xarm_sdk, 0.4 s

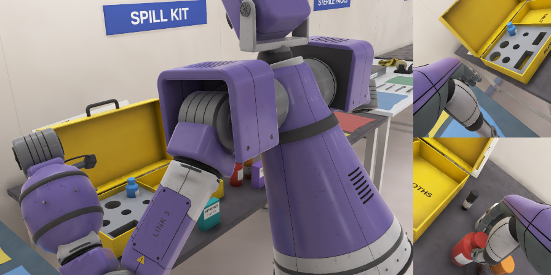R 431 -331 101, 0 1 -100, 100 0 0, 28, tips 15 25 125, 23 68 125, 6 68 125, -10 41 66. L 356 340 213, 0 0 -100, -91 42 0, 96, tips 15 12 123, 21 -106 124, 4 -106 125, -13 -107 122. Base. Camera -368 647 649, 65 -68 -35, -73 -68 -4
right.set_servo_cartesian([431.4, -331.3, 100.6, -179.9, -0.4, 90.0])
right.set_gripper_position(247)
right.move_thumb(15.1, 25.1, 124.7)
right.move_index(23.5, 67.8, 125.3)
right.move_middle(6.2, 68.1, 125.2)
right.move_ring(-10.1, 40.6, 66.3)
left.set_servo_cartesian([355.5, 339.9, 212.5, 180.0, -0.3, -114.9])
left.set_gripper_position(850)
left.move_thumb(15.0, 12.0, 123.1)
left.move_index(21.1, -105.7, 124.2)
left.move_middle(4.0, -106.2, 125.3)
left.move_ring(-12.6, -106.9, 121.5)
base.move(0.0, 0.0, 0.0)

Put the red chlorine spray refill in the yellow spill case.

right.set_servo_cartesian([431.4, -331.3, 100.7, -179.9, -0.4, 90.0])
right.set_gripper_position(88)
right.move_thumb(15.1, 32.9, 123.1)
right.move_index(23.6, 63.7, 124.6)
right.move_middle(6.2, 63.9, 124.5)
right.move_ring(-10.1, 40.5, 65.6)
left.set_servo_cartesian([355.4, 339.8, 212.8, 180.0, -0.3, -114.9])
